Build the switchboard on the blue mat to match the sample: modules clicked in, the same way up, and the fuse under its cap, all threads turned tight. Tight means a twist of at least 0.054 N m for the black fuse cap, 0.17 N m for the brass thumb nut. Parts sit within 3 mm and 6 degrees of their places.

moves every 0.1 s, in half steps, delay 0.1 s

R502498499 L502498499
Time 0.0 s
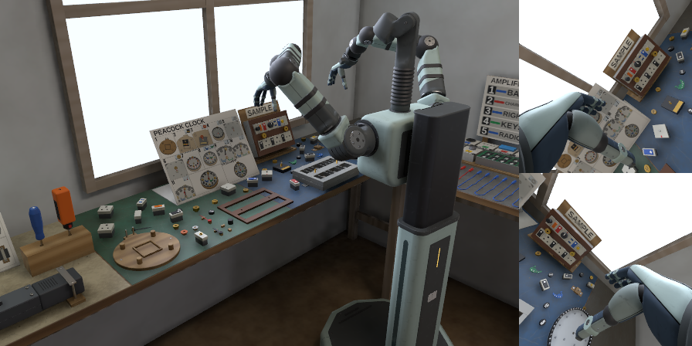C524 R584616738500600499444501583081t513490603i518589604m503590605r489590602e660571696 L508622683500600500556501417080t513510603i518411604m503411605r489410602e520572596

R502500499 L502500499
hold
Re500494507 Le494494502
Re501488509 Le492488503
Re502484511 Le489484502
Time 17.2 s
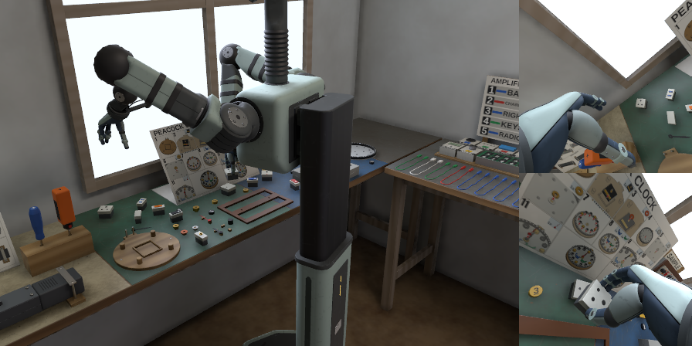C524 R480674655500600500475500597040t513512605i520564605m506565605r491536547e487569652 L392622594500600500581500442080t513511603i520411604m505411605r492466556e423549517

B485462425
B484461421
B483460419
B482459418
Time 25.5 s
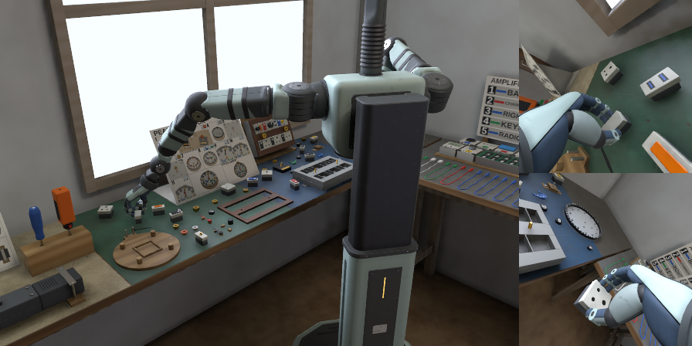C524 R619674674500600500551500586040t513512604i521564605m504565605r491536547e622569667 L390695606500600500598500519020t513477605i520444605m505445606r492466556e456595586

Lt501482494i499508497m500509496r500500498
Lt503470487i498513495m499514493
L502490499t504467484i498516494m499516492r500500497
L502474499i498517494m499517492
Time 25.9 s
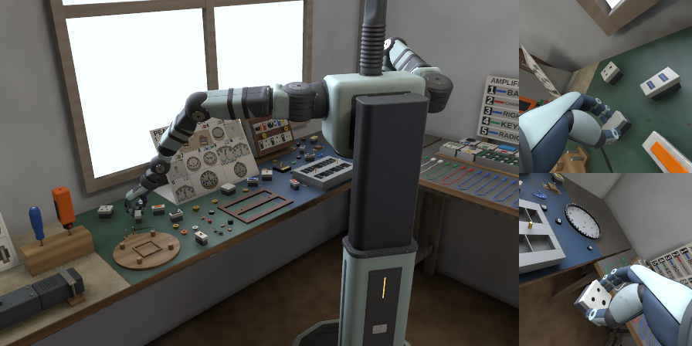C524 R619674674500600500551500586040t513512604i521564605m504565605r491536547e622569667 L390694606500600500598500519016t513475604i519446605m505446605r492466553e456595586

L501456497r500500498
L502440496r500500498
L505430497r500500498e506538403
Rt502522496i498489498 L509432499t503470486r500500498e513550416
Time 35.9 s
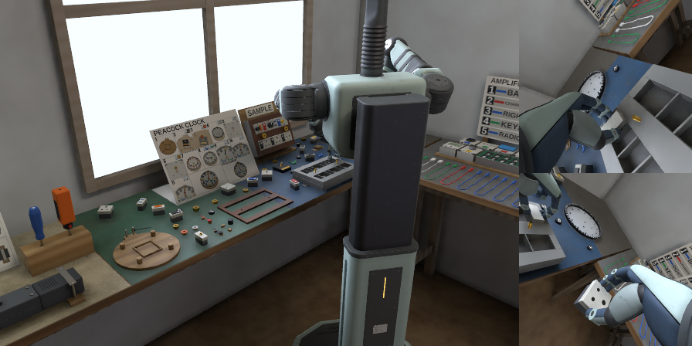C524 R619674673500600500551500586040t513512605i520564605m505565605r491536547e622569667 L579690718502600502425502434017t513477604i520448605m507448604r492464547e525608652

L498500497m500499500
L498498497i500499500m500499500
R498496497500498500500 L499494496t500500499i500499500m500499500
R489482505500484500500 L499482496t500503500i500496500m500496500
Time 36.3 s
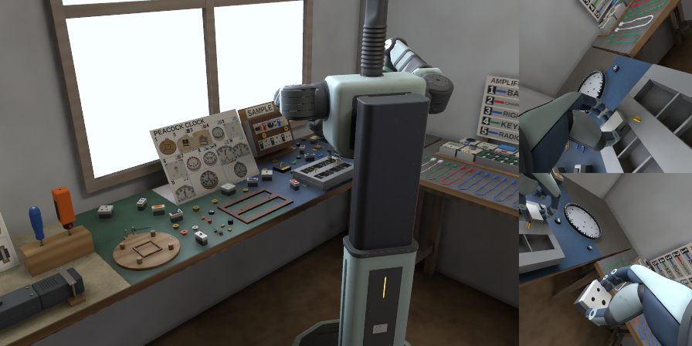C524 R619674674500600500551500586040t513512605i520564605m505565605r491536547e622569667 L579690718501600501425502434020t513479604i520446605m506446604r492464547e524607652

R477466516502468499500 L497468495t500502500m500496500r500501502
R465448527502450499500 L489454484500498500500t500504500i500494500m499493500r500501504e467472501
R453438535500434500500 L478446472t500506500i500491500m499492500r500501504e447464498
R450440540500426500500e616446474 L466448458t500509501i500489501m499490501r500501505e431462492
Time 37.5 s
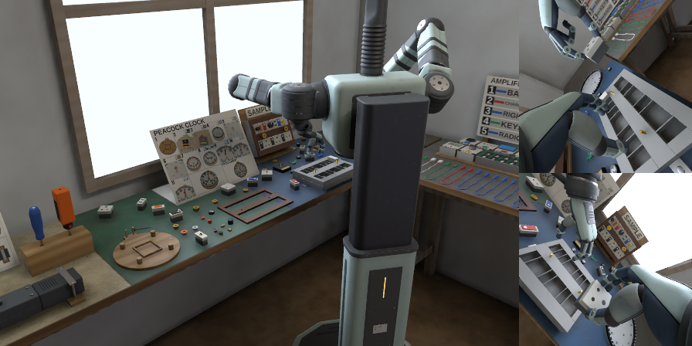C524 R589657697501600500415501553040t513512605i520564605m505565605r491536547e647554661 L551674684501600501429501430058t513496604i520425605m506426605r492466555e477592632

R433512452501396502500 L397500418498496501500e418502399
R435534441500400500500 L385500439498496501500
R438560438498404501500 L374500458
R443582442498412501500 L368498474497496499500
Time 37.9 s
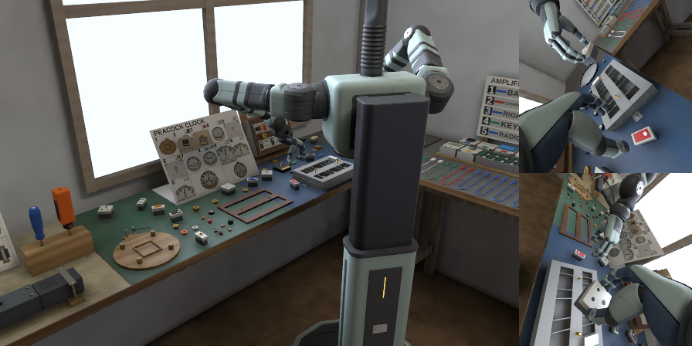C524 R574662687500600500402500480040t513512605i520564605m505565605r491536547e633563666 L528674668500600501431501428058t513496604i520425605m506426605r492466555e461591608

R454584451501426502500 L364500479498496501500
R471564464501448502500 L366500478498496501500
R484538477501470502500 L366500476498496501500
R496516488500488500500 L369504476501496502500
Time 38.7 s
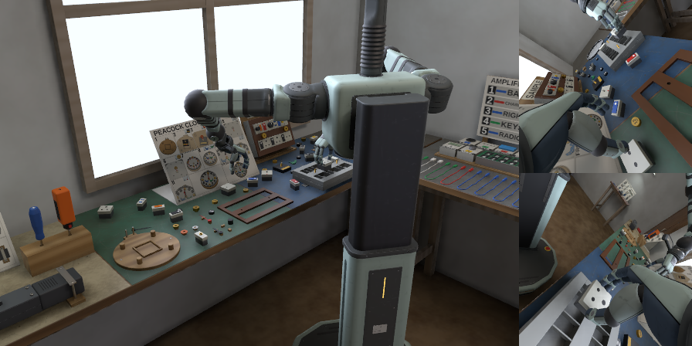C524 R565678677500600500425500434040t513512605i520564605m505565605r491536547e618577668 L473680659501600500435500424058t513496604i520425605m506426605r492466555e456593585

L465528492501498502500
L488510496
R505498497
L503498498
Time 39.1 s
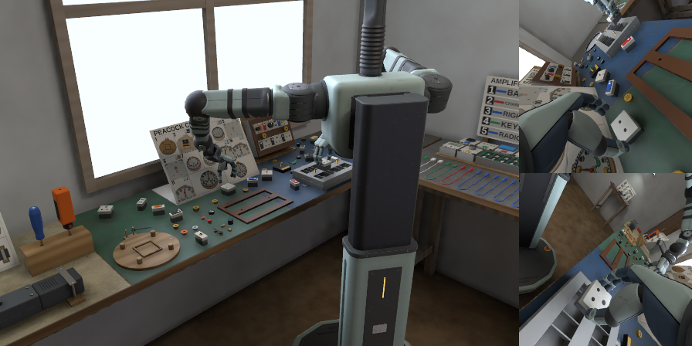C524 R565678677500600499424500434040t513512605i520564605m505565605r491536547e618577668 L466686658500600500435500424058t513496604i520425605m506426605r492466555e456594586

hold
R503502501t503522495
R504506502
R504512502501498497500
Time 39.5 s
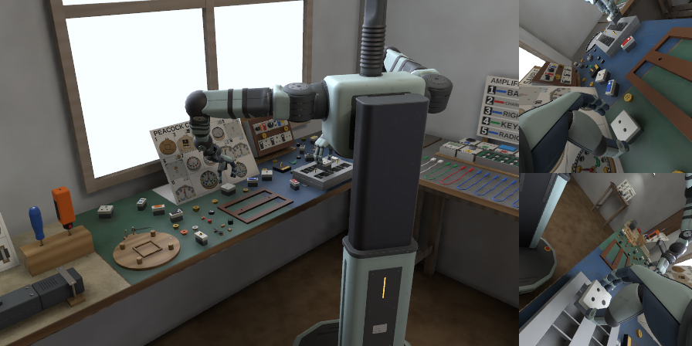C524 R565679678500600500424500434040t514512605i520564605m505565605r491536547e618578668 L466686658500600500435500424058t513496604i520425605m506426605r492466555e456594586

R504520502
R504524502
R504522499
R503514501
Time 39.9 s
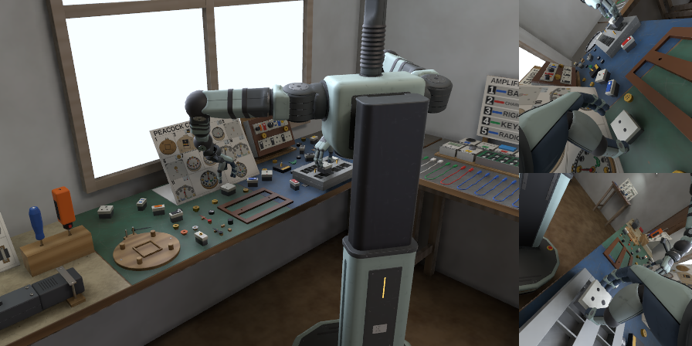C524 R565684678501600500425501434040t514512605i520564605m505564605r491536547e617582669 L466686658500600500435500424058t513496604i520425605m506426605r492466555e456594586

R502506499
hold
hold
R503502498500498500500t500522496m499490498
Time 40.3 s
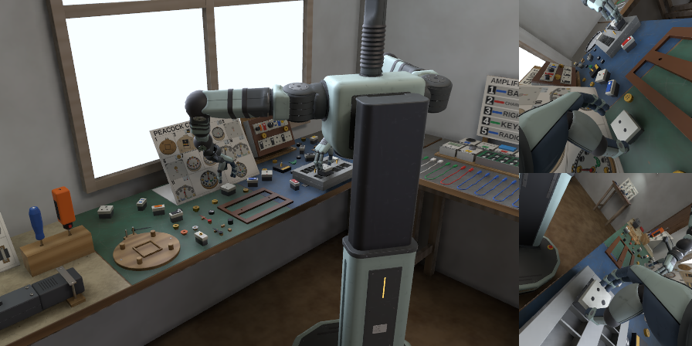C524 R565685679501600500425501434040t514512605i520564605m505564605r491536547e617583669 L466686658500600500435500424058t513496604i520425605m506426605r492466555e456594586

R503508498
R502518499501496502500
R503526501
R504534499
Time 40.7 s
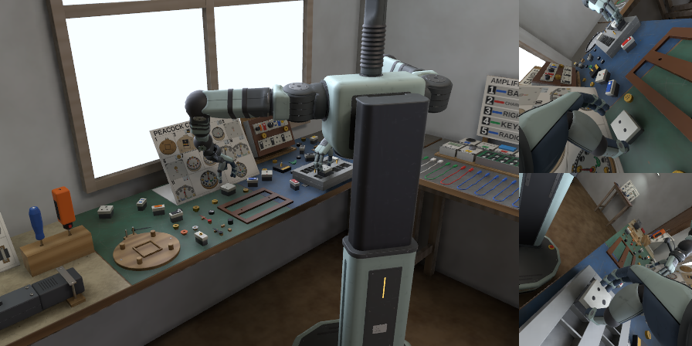C524 R565687678500600500427501432040t514513604i520565606m505565606r491536547e616585669 L466685657500600500435500424058t513496604i520425605m506426605r492466555e456594586

R506536501t500526494i499485497m500487496
R508532504497500499500t501530492i498482496m500484495
R509524503t502532490i498481496m500482494
Rt502533489i498479495m500481493
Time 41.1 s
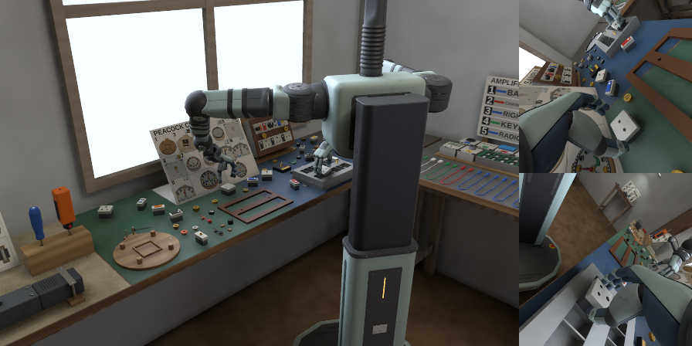C524 R565690678501600500427501432040t513514604i520567606m505567606r491536547e615588669 L466685657500600500435500424058t513496604i520425605m506426605r492466555e456594587

R508524502t503533489
Rm499480493
hold
hold
R510518500
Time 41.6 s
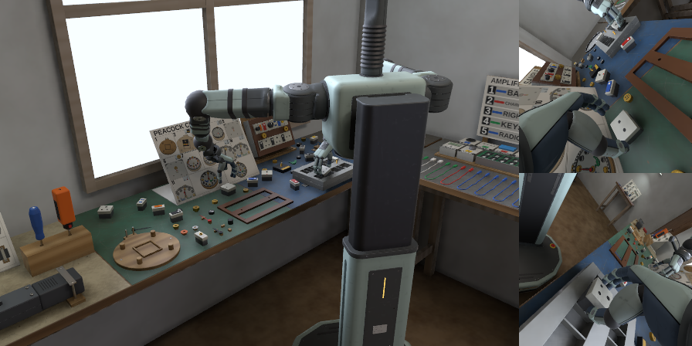C524 R565690678501600501427501432040t514515603i521567606m505567605r491536547e615588669 L466686657500600500435500424058t513496604i520425605m506426605r492466555e456594587

R508514502t502532491m499480494
R508508502
R508502502
R508500502t502531491i498480496m500481494
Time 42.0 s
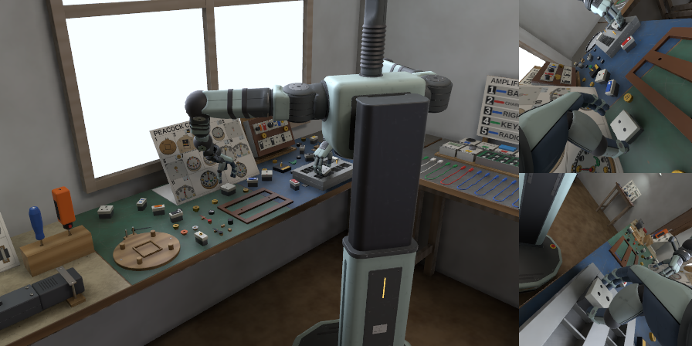C524 R565689678501600500427501432040t514515604i520567605m505567605r491536547e615587669 L466686658500600500435500424058t513496604i520425605m506426605r492466555e456594587

R508498502t502529492i498481496m500482495
Rt502526493i498482497m500484496
Rt501525494i498484497m499485496
Rt501523495i499485498m499486497
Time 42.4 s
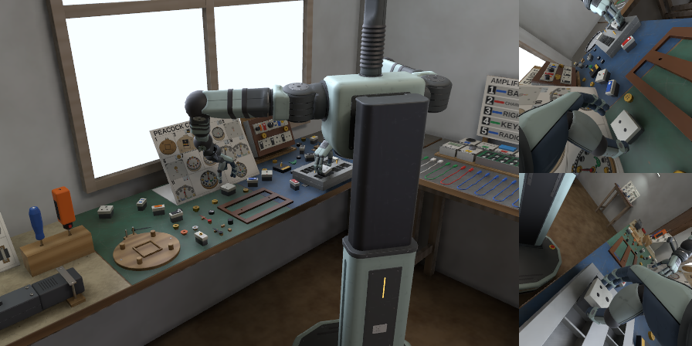C524 R565689679501600499427500432040t513514604i520566605m505566605r491536547e616587669 L466686658500600500435500424058t513496604i520425605m506426605r492466555e456594586

Rt501522495i499486498m500487497
Rt502521496i499487498
R504502499498500501500m500488497
R504500499496500505500t502522495
R504500499494500509500t502523495
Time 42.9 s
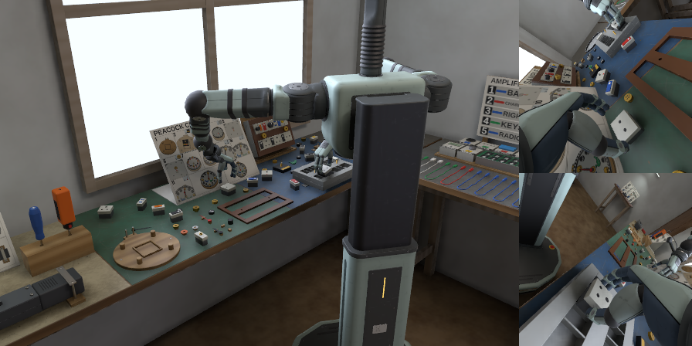C524 R565689679500600499427499432041t513513604i520566606m506566605r491536547e617587669 L466686658500600500435500424058t513496604i520425605m506426605r492466555e456594586

R504498499491502511500t502525494i499487498m499487497
R504498499489500512500t502526493i498486497
R503498498489500512500m499486496
R503496498492500510500t502526494
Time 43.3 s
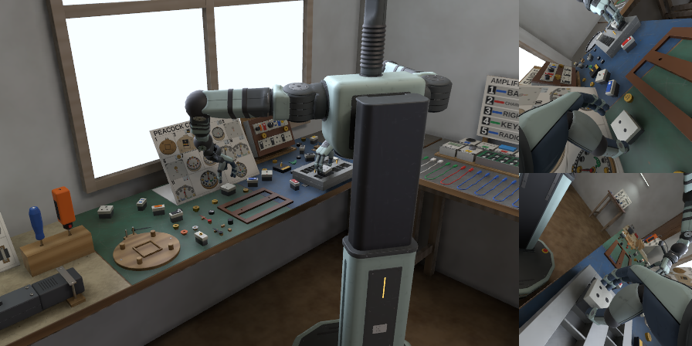C524 R565688679492599492427489432040t513513604i520566605m505566605r491536547e621591670 L466686658500600500435500424058t513496604i520425605m506426605r492466555e456594586

R503498498495500506500
hold
R503500498498500501500t502526494m500488497
Rt502525494i500488498m500489497
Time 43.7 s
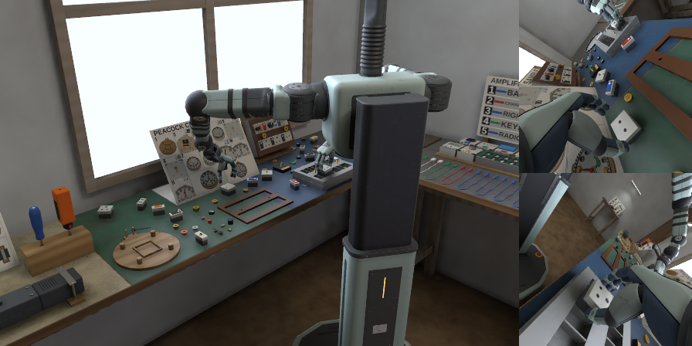C524 R565688678489599489428484433040t513512604i519565605m505565605r491536547e623593671 L466686658500600500435500424058t513496604i520425605m506426605r492466555e456594586

hold
Rt502524494
R501498497
R499498496499500503500
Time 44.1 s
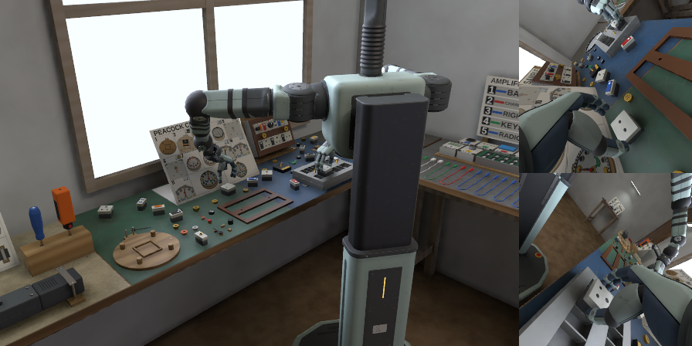C524 R565688678488599489428484433040t513512604i520565605m505565605r491536547e623593671 L466686658500600500435500424058t513496604i520425605m506426605r492466555e456594586

R498498494499498503500
R499498496499498503500
R501498497498498501500
R502500496497500502500
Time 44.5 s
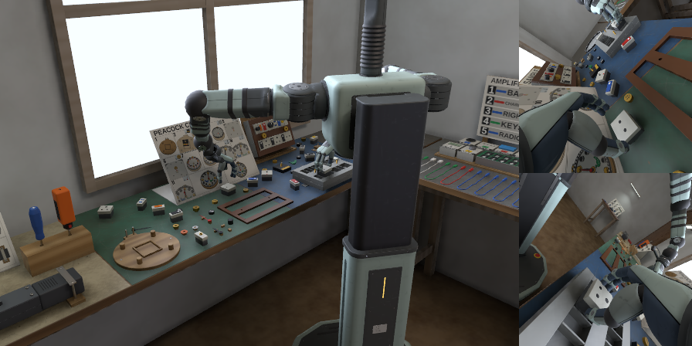C524 R565688678487598488429482432040t513512604i520565605m505565605r491536547e623594671 L466686658500600500435500424058t513496604i520425605m506426605r492466555e456594586

R503504498496500505500
R504508499495500506500
R504508499495500506500
R504504499
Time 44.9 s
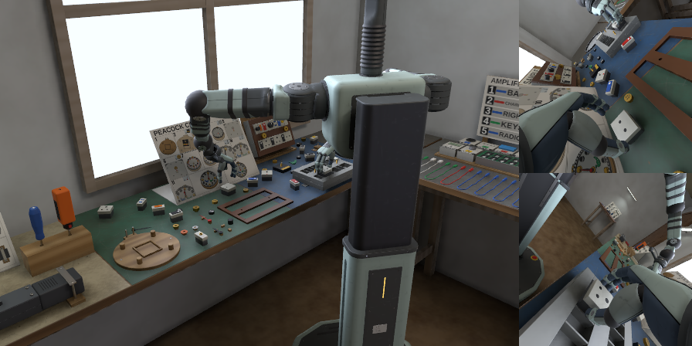C524 R565689678484597484429477433040t513512604i520565605m505565605r491536547e624598671 L466686658500600500435500424058t513496604i520425605m506426605r492466555e456594586

R503502498499500503500
hold
hold
R502504499
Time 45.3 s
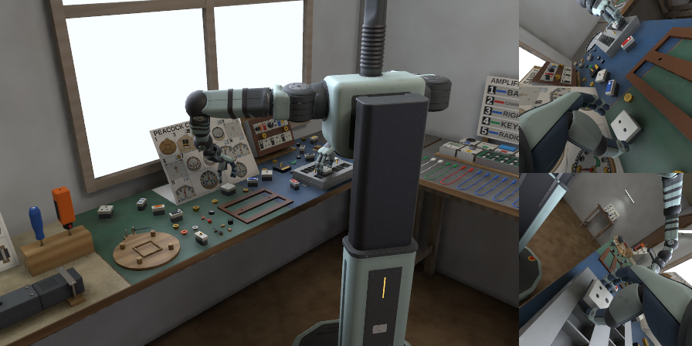C524 R565689678482597484430476433040t513512604i520565605m505565605r491536547e625599671 L466686658500600500435500424058t513496604i520425605m506426605r492466555e456594586

hold
R502506496
R502508496t502519497i499491499m500492499
Rt501506500i500497500m500497500
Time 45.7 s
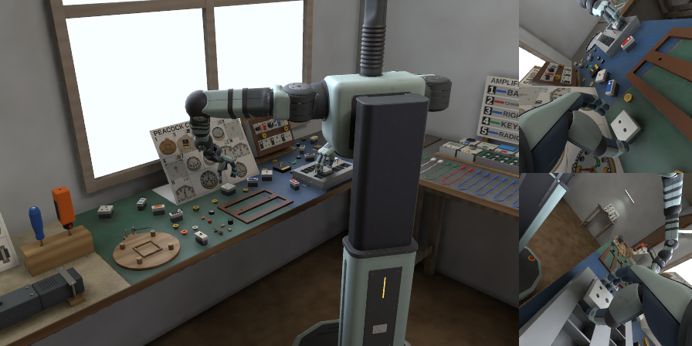C524 R565690678482597484430476433040t513512604i520565605m505565605r491536547e625600670 L466686658500600500435500424058t513496604i520425605m506426605r492466555e456594586

Rt500499500i500501500m500501500
hold
Ri500501500
Rt500499500i500501500m500501500
Rt500497500i500503500m500503500
Rt500493500i500506500m500507500r500499502
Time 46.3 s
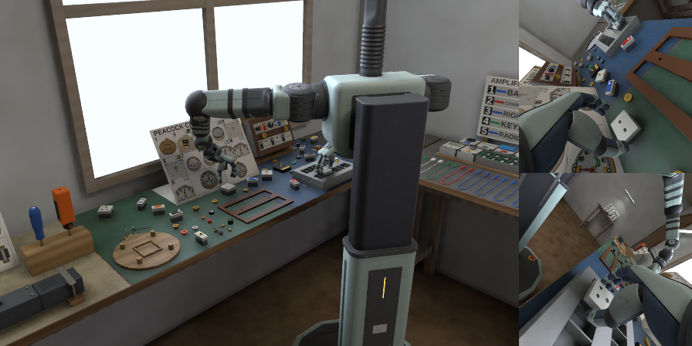C524 R565690678483597484430476433046t513510604i521568605m505568605r491536547e625600670 L466686658500600500435500424058t513496604i520425605m506426605r492466555e456594586

R502500499t500492500i500506500r500498505
Rr500498505
Rt499499500r500499505
Rt500502500i499500500r500500504
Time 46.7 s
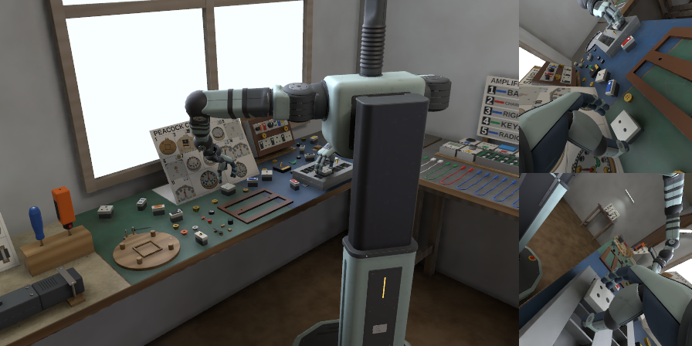C524 R565691678483597484430476433059t513502604i521573605m505574605r492534553e625600670 L466686658500600500435500424058t513496604i520425605m506426605r492466555e456594586

hold
R501494497504500495500t500502500
R501488497509500489500
R499478496516500484500
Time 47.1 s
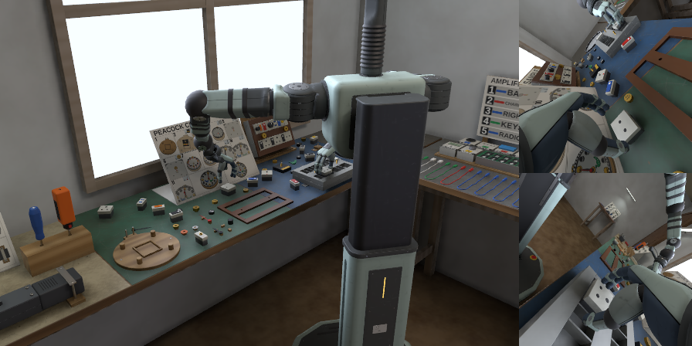C524 R565690678486598487429481432056t513505604i520573605m505574605r492534555e623596670 L466686658500600500435500424058t513496604i520425605m506426605r492466555e456594586

R499474496520500479500
R501476494518500480500
R502484496514502485500
R503492498
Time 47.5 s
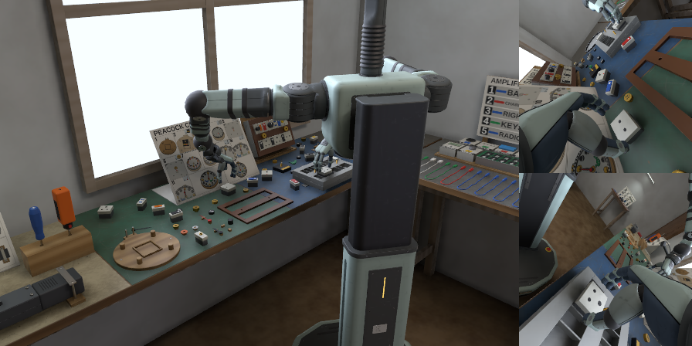C524 R565685678499600499427499432056t513505604i520573605m505574605r492534555e616583669 L466686658500600500435500424058t513496604i520425605m506426605r492466555e456594586

R504496499503500498500
hold
Rt500504500i500497500m500497500
R501500497t500508500i500493500m500493500
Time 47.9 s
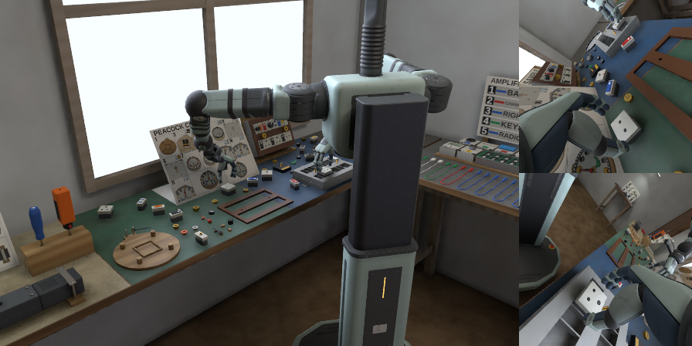C524 R565685679500600501427501432055t513506604i520573605m505573605r492534555e616582668 L466686658500600500435500424058t513496604i520425605m506426605r492466555e456594586

Rt500511500i500491500m500490500
Rt500511500i500489500m500489500
Rt500501500i500498500m500498500
Rt500509499i500495499m500496499r500500499
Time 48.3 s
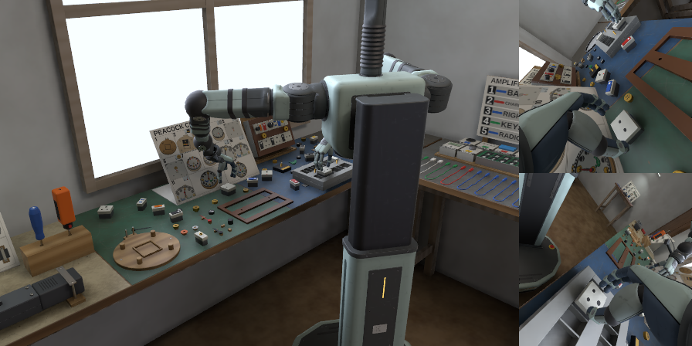C524 R565685678500600501427501432033t513516604i520562605m505562605r492534555e616582668 L466686658500600500435500424058t513496604i520425605m506426605r492466555e456594586

Rt500499500i500498500m500498500r500500501
Rt500502500i500495500m500495500
Rt500502500i500499500m500499500r500500501
Rt501517496i499493498m500493497r500500498
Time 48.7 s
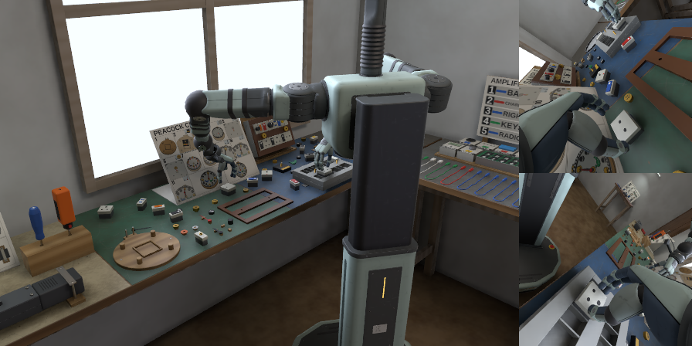C524 R565685678500600501427501432028t513519604i520559605m505559605r492534556e616582668 L466686658500600500435500424058t513496604i520425605m506426605r492466555e456594586

Rt499500500i500499500m500499500r500500499
Rt500499500
R503502498t501508498i500496499m500496499r500500499
R503508498t500498501i501501501m500500501r500500501
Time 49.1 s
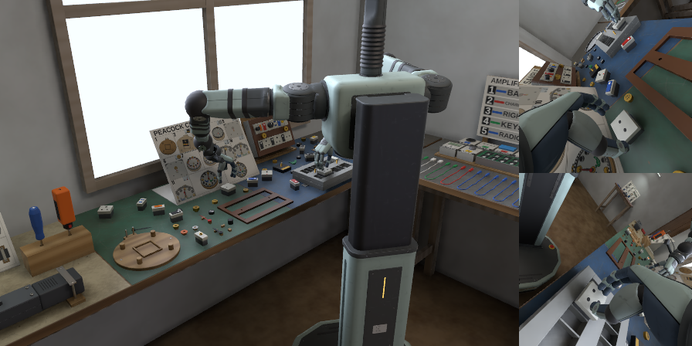C524 R565685678500600501427501432019t513525603i519556605m505557604r492534555e616583669 L466686658500600500435500424058t513496604i520425605m506426605r492466555e456594586

R502516499m500501501
R502522499i500503501
R503524498t499495501i500502500
R503526498t499494501m500502500
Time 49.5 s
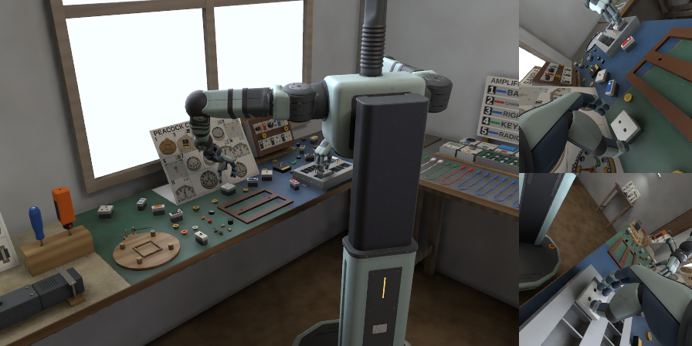C524 R565688678500600501427501432018t513525604i520555605m505556605r492534556e615585669 L466685658500600500435500424058t513496604i520425605m506426605r492466555e456594586

Rt499494501i500503500
R504518499t499494501i500504501m501503501
Rt499493501i500505501
Rt498492502
hold
Rt498491502i500506502
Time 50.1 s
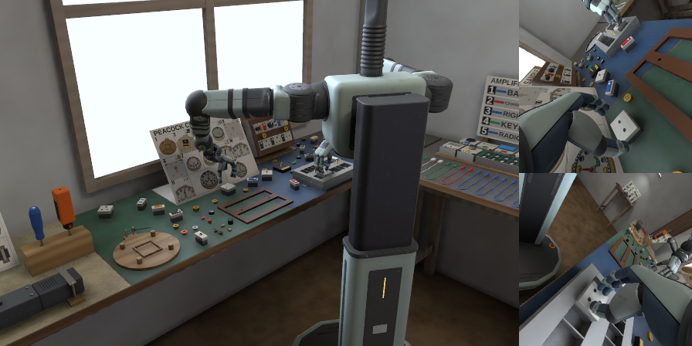C524 R565688678500600501427501432020t514524604i520556605m506557605r492534556e615586669 L466686658500600500435500424058t513496604i520425605m506426605r492466555e456594587

L504500502
R505512497t497490502i500506502m500503502 L505502504
R506500498t497489502 L505504504
R506478498i501508501e514482503
R503448498m500502500e513460501 L503498498
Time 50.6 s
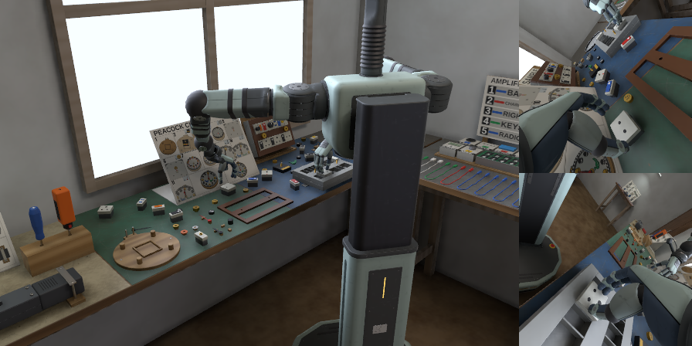C524 R565687679501600500427501432032t511515606i520561606m506559607r492534556e616584669 L467687659500600500435500424058t513496604i520425605m506426605r492466555e456594587

R502434496t501504499i500499499m500499499e509450496 Le500504500
R504444495t501507499i500496500
R504466495t501506499i500496500
hold
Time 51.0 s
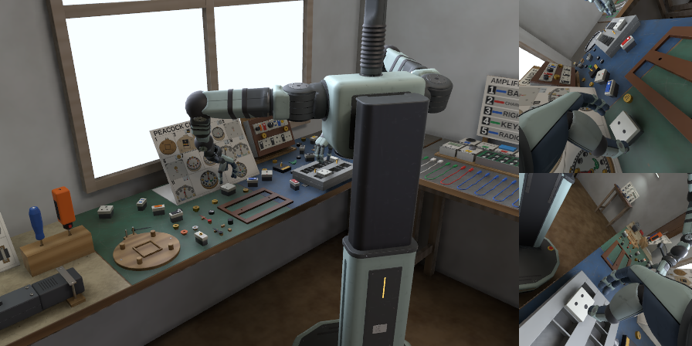C524 R565676678500600501427501432027t512519605i520559606m506559606r492534556e618575668 L467686658500600500435500424058t513496604i520425605m506426605r492466555e456595587

hold
Rm500499500
R502498499
hold
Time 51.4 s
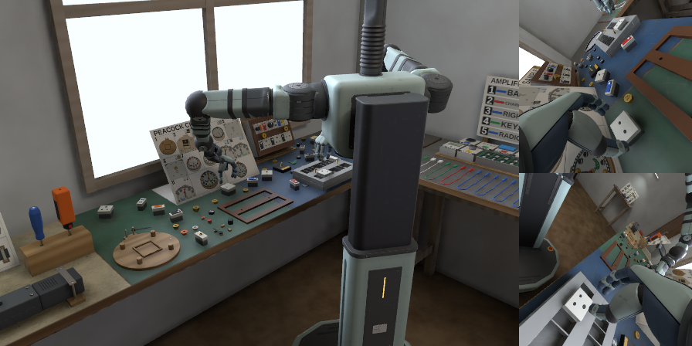C524 R565676678500600501427501432025t512520605i520558606m506558606r492534556e618575668 L467686658500600500435500424058t513496604i520425605m506426605r492466555e456595587

hold
L503498498
L504498499
hold
hold
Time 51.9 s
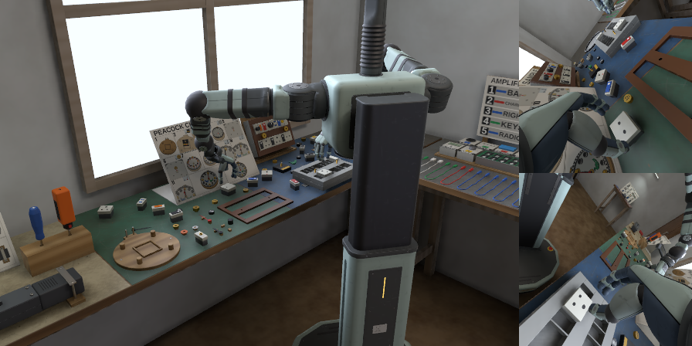C524 R565675678500600501427501432025t512520605i520558606m506558606r492534556e618575668 L467686658500600500435500424058t513496604i520425605m506426605r492466555e456595587

hold
L503506498
L503514498
L502526499
L502532499
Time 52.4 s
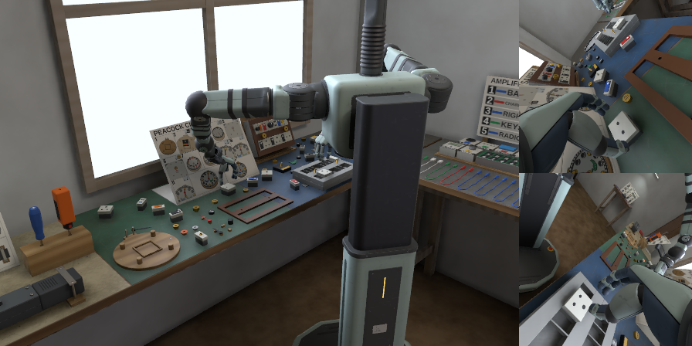C524 R565675678500600501427501432025t512520605i520558606m506558606r492534556e618575668 L467689658500600500435500424058t513496604i520425605m506426605r492466555e456595589

L502530499
L503520501
L503508498
L503500498
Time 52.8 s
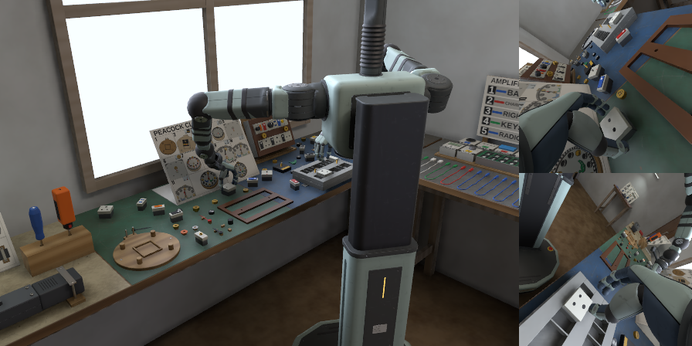C524 R565676678500600501427501432025t512520605i520558606m506558606r492534556e618575668 L467695659500600500435500424058t513496604i520425605m506426605r492466555e457597592

hold
Lt500497500i500503500m500502500
Lt500494500i500507500m500505500
Lt500491500i500510500m500508500
